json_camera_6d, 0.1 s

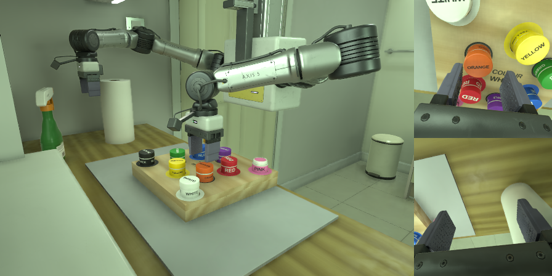R -423 -170 985, -1 96 29, -59 -24 77, 94. L -9 38 708, -1 96 29, -62 -23 75, 57. Base. Camera 366, 1 -96 -29
{"right": {"position": [-0.423, -0.170, 0.985], "rotation": [-0.805, 0.168, -0.569, -0.593, -0.241, 0.768], "gripper": 0.094}, "left": {"position": [-0.009, 0.038, 0.708], "rotation": [-0.783, 0.175, -0.597, -0.622, -0.235, 0.747], "gripper": 0.057}, "base": [0.000, 0.000, 0.000]}

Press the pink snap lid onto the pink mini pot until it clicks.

{"right": {"position": [-0.423, -0.170, 0.985], "rotation": [-0.805, 0.168, -0.568, -0.593, -0.242, 0.768], "gripper": 0.094}, "left": {"position": [-0.027, 0.016, 0.741], "rotation": [-0.697, 0.202, -0.688, -0.717, -0.210, 0.665], "gripper": 0.057}, "base": [0.000, 0.000, 0.000]}
